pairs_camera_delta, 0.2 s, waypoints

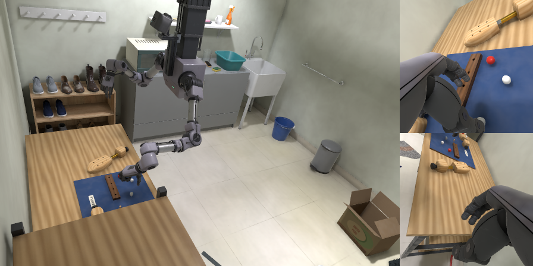R -656 -277 2021, -18 83 54, -2 54 -84, 46, tips 15 16 124, 23 78 125, 5 78 125, -11 41 66, -27 38 60. L -378 263 1516, -18 82 55, 94 30 -15, 72, tips 15 -3 124, 24 -90 125, 5 -90 126, -11 -40 66, -27 -37 60. Base. Camera 1200, 18 -82 -54

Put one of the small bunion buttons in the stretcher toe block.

R: position x=+0 y=+0 z=+0 grip=-1 thumb thumb_x=+0 thumb_y=-1 thumb_z=+0 index index_x=+0 index_y=+0 index_z=-1 middle middle_x=+0 middle_y=+0 middle_z=+0 ring ring_x=+0 ring_y=+0 ring_z=+0 little little_x=+0 little_y=+0 little_z=+0 | L: position x=+6 y=+36 z=-4 rotation rx=-0.5 ry=-0.6 rz=-0.6 grip=-1 thumb thumb_x=+0 thumb_y=+0 thumb_z=+0 index index_x=+0 index_y=+0 index_z=+0 middle middle_x=+0 middle_y=+0 middle_z=+0 ring ring_x=+0 ring_y=+0 ring_z=+0 little little_x=+0 little_y=+0 little_z=+0 | base forward=+0 left=+0 turn_left=+0.0
